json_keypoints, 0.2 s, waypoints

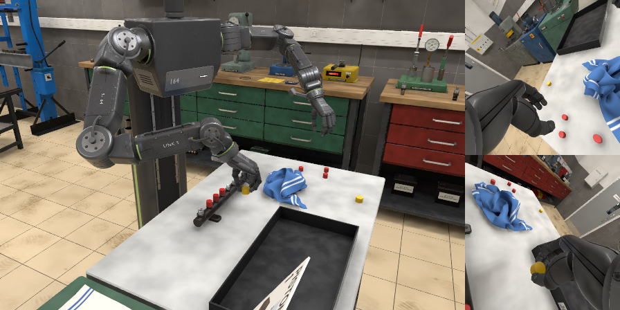R 445 -57 111, 1 0 -100, 65 76 0, 17, tips 12 23 104, 20 52 105, 6 53 105, -9 35 48, -18 35 43. L 404 361 173, 0 0 -100, -97 26 0, 30, tips 13 -18 104, 18 -61 105, 4 -61 105, -10 -61 102, -23 -62 92. Base. Camera 1074 -710 603, -66 63 -40, 69 73 1
{"right": {"points": [444.6, -56.5, 231.2, 433.3, -71.1, 111.1, 457.3, -42.7, 111.2], "thumb": [12.5, 23.1, 104.4], "index": [20.4, 52.3, 105.4], "middle": [5.8, 53.5, 105.2], "ring": [-8.8, 35.3, 47.5], "little": [-18.2, 34.8, 43.2]}, "left": {"points": [403.9, 361.6, 293.4, 379.9, 367.9, 173.4, 428.2, 354.9, 173.5], "thumb": [12.7, -18.0, 104.4], "index": [17.6, -60.6, 105.3], "middle": [3.5, -60.8, 104.9], "ring": [-10.4, -61.4, 102.2], "little": [-23.1, -62.3, 91.9]}, "base": [0.0, 0.0, 0.000]}

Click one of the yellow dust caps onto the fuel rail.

{"right": {"points": [414.2, -110.3, 230.7, 406.5, -119.9, 110.8, 421.2, -102.5, 110.7], "thumb": [13.7, 31.2, 102.4], "index": [19.0, 49.3, 104.6], "middle": [5.5, 49.1, 103.7], "ring": [-9.0, 35.5, 47.3], "little": [-17.8, 34.4, 43.5]}, "left": {"points": [403.8, 361.4, 293.6, 379.8, 367.8, 173.5, 428.1, 354.8, 173.6], "thumb": [12.6, -18.0, 103.9], "index": [17.6, -61.1, 105.4], "ring": [-10.4, -61.3, 102.3]}}
